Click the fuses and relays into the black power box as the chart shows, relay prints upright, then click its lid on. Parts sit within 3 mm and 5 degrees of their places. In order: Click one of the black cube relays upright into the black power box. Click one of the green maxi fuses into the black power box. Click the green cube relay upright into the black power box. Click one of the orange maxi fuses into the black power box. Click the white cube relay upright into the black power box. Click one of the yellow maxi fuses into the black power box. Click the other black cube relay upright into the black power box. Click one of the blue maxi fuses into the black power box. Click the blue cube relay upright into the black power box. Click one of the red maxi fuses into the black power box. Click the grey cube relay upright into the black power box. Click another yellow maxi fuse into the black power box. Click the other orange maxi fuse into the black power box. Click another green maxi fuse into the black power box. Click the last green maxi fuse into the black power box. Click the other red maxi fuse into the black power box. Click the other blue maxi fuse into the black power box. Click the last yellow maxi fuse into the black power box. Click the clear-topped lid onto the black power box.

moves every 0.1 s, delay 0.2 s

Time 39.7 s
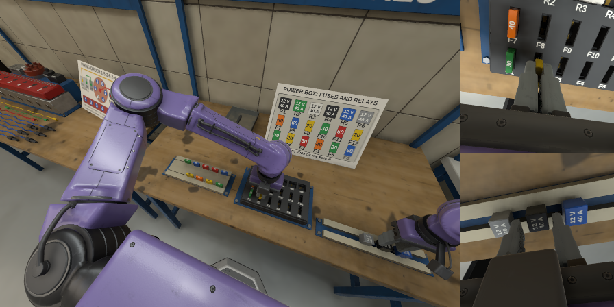C551 R624644273500600500594500467038e631564194 L529640311500600500594500467008e452554324 E522551

L500514500
L500515501
R500502500 L500517500
R501511500 L500514500
R501520501 L500511500500500500500
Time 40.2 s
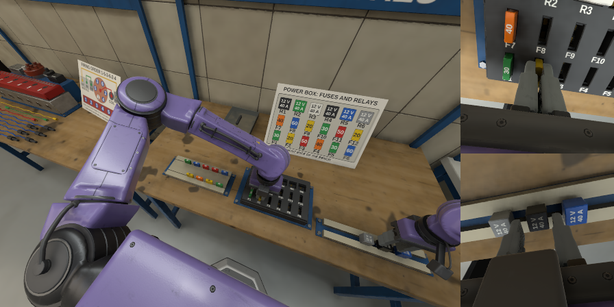C551 R624644273500600500594500467038e631564194 L529645311500600500594500467008e454556324 E522551

R501520501 L500504500
L500500500
R501504501 L500499500
hold
R500500500
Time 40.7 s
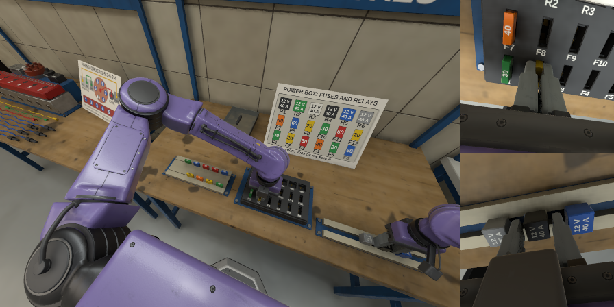C551 R624650273500600500594500467038e632564196 L529646311500600500594500467008e454556324 E522551

hold
hold
R500500500500500500462 L500499500500500500514
hold
hold
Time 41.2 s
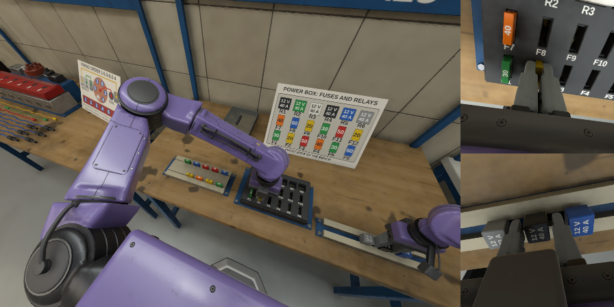C551 R624650273500600500594500467038e632564196 L529646311500600500594500467008e454556324 E522551

hold
R500498500 L499499500
R499489500 L498491501500499500500
R497478502500502500500 L494483504500496500500
R487463510500509500500e497481505 L477479514500484500500e471487498
R474456521500518500500 L457482526500471500500e453487496
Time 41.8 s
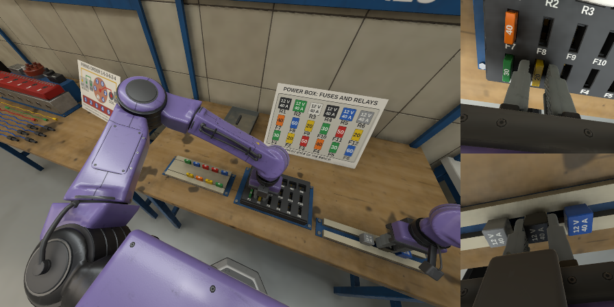C551 R624648273500600500594500467027e631564195 L529644311500600500595500467022e453555324 E522551

R456463535500528500500 L441489536500460500500e439489493
R442478546500536500500 L433495541500455500500e435492489
R434492553500541501500 L431499542500453500500e435497485
R431499555501543501500 L431501542500452500500e439501482
R431501555501544501500 L432501541500452501500e441504479
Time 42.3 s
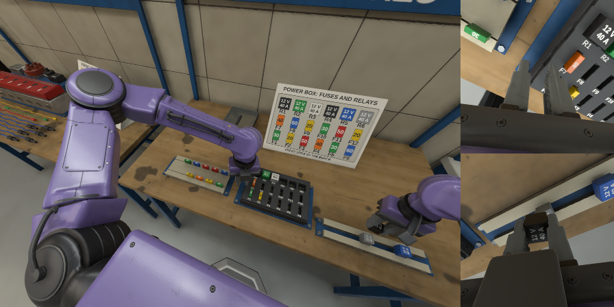C551 R609634285501600499578499437027e628548208 L509638324501600500599499514022e435550322 E522551

R431500554502544501500 L432501541499452501500
R431500554502544501500 L431501542499452501500
R431500554502544501500e442488563 L432503541500454501500
R433501554501543501500e441496557 L440510536500459501500
R437502551501541501500e442503550 L452516529500467501500
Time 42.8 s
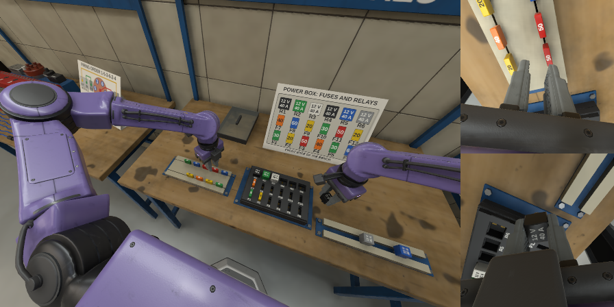C551 R580635308501600499524499403027e609532242 L480638341501600500566500575022e409552312 E522551

R446506544501535501500e448508541 L469520519500478501500
R457510535501528500500e458511532 L484518510
R473513522501517500500 L494512503
R487514511501509500500
R497510504
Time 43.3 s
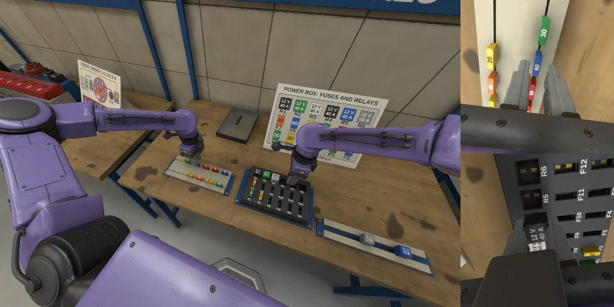C551 R556637326500600499472499404027e586533262 L464645350501600500533500594022e400557307 E522551

hold
hold
hold
R500505500
R500510500
R500514500
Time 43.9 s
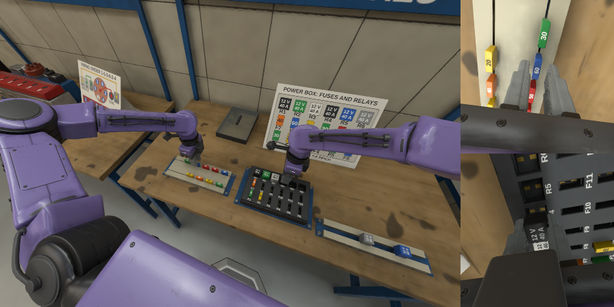C551 R554640328500600500467500406027e582536266 L464646351500600500533500594022e400558307 E522551

R500514500
R500515500
R500517500501500500500 L500502500
R501516500 L501509500
R501513500 L502516501
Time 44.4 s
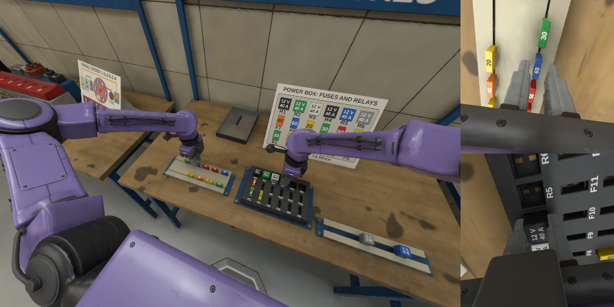C551 R554645328500600500467500406027e581538268 L464646351500600500533500594022e400558307 E522551

R501504500 L502515502
R501499500 L501510502
R501498500
L500501500
hold
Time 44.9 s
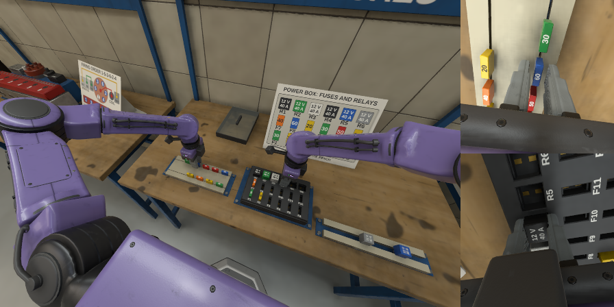C551 R554646328500600500467500406027e581538268 L464650351500600500533500594022e401558309 E522551

hold
hold
R500498500500500500511 L500500500500500500478
hold
R500498500
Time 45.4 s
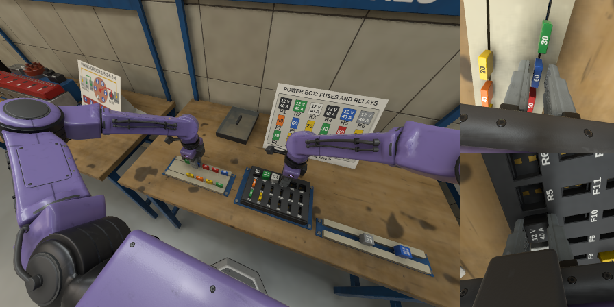C551 R554646328500600500467500406027e581538268 L464650350500600500533500594022e401558308 E522551

hold
R500495500 L500495499
R500487500e504495495 L500487499e495500496
R510480492500494500500e514489487 L506473497500503500500e496495495
R528477479500485500500e530485475 L516460493500510500500e500489496
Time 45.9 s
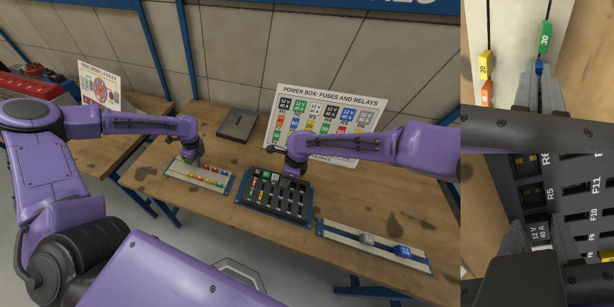C551 R554645328500600500467500406038e580538268 L464650350500600500533500594008e401558308 E522551

R546481466500475500500e545484464 L532458486500520500500e512482503
R559489457500469500500e554489457 L550468479500532501500e527480513
R563496453500466500500e557496453 L563482474500540501500e540481521
R564500453499464500500e556503449 L569494471500545500500e548486525
R564501453499464500500e554509444 L570498471499546499500e552491524
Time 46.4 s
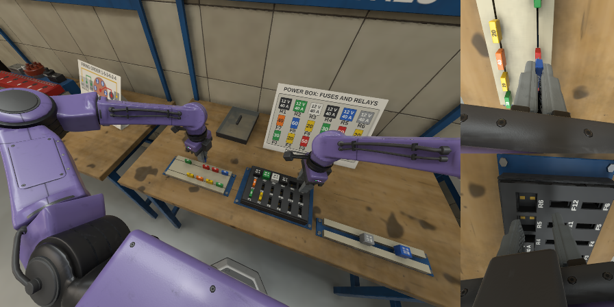C551 R569637317500600501495501400038e594532257 L475635346500600500556500583008e404553309 E522551

R564501452499464499500e550514440 L569500470499546499500e554496523
R564501451499464499500e546519435 L570500470500546499500e557500520
R564501451499464499500e541525432 L570500470500546499500e559504518
R565501452499464500500e535531428 L569501471500544499500e559507514
R565501452499465499500e529537427 L565502473500542499500e557510510
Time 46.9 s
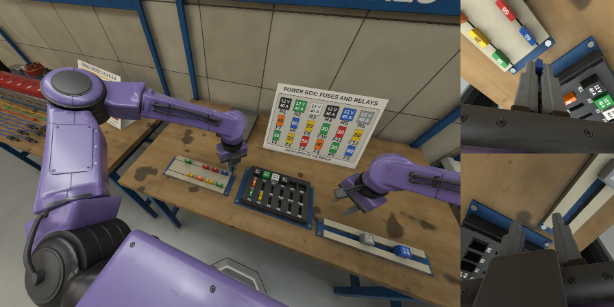C551 R597637298500600501546501411038e617536233 L505634334499600500596501529008e426549319 E522551

R564501453499465499500e522544427 L557505476500537499500
R562502453499466499500e515552430 L546509481500530499500
R553504459499469499500e510570436 L532512486500521499500
R538508470499477499500e506595453 L518511493500512499500
R525511480499484499500e498603470 L507509498
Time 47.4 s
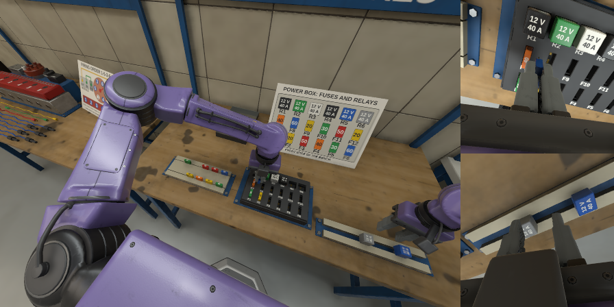C551 R624637278499600501584501445038e629552201 L529636324499600500597501474008e449553324 E522551

R519513485498489499500e493582483 L501507501
R517514486498491499500e491549488 L499507502
R512515489e494522492 L500504500
R506513493499497499500e498505497 L500501500
R502510496
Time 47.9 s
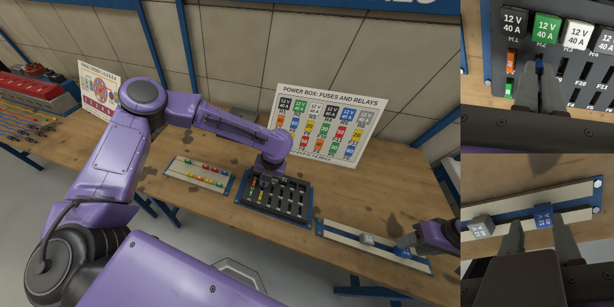C551 R635641270499600501594501466038e629588186 L533640322500600500594500467008e454556324 E522551

hold
R500501500
hold
hold
L500505500
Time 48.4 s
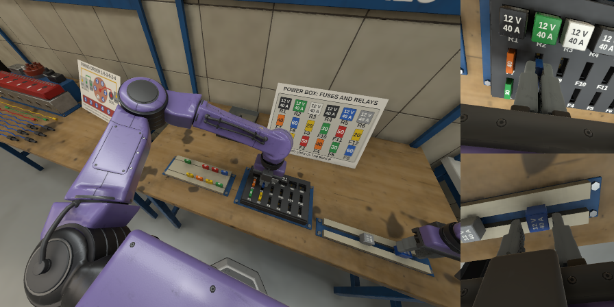C551 R636644269500600500594500467038e629590185 L533640322500600500594500467008e454556324 E522551

L501510500
L500514500
L500514500
L500515500
R500502500 L500517500
R501510501e501495500 L500515500
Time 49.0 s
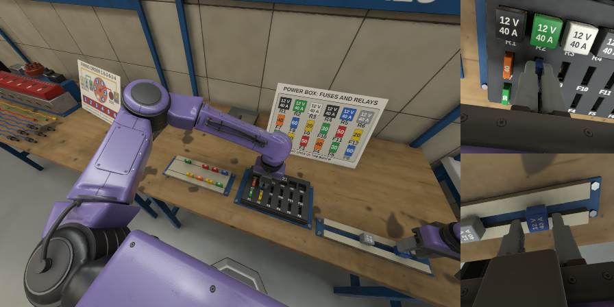C551 R636644269500600500594500467038e629589186 L533643322500600500594500467008e455557325 E522551

R501519501e502491501 L500513500
R502519502e502489500 L500504501
R501513501e502490501 L500499500
Re501495501 L500498500
hold
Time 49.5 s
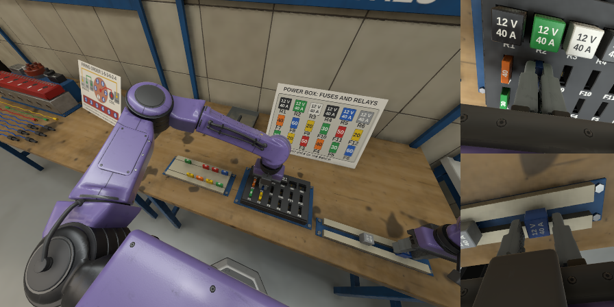C551 R636649269500600500594500467038e629587186 L533646323500600500594500467008e456559325 E522551

hold
hold
hold
R499500499500500500462 L500498500500501499514
hold
L500499500500500500500
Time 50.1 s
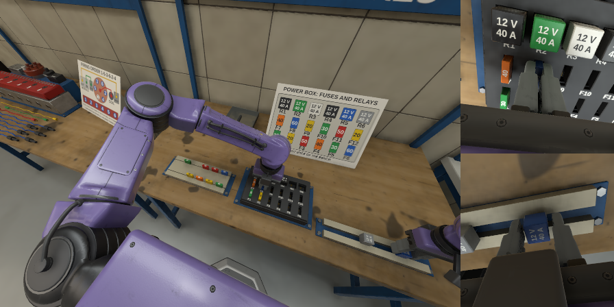C551 R636650269500600500594500467038e629586186 L533646322500600500594500467008e456559325 E522551

R500500500
R500495500 L499495501
R500486500e501493500 L498487501500499500500
R495473504500504500500e503483502 L487481505500490500500
R485460511500509500500 L470480512500477500500e468484498
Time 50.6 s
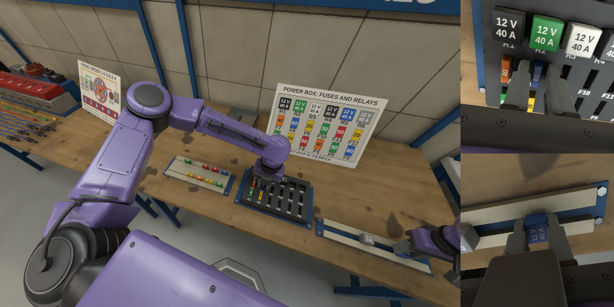C551 R636650269500600500594500467027e629586186 L533645322500600500594500467022e455558325 E522551

R470459523500518500500e509448523 L452485520500464500500e454483496
R455468535500527500500e508429541 L442492525500457500500e447486494
R443483544500534500500e502421558 L439497527500454500500e447488491
R438494549500537501500e493424571 L439499527500453500500e448491489
R437499550501539501500e484436576 L439500527499453500500e449493485
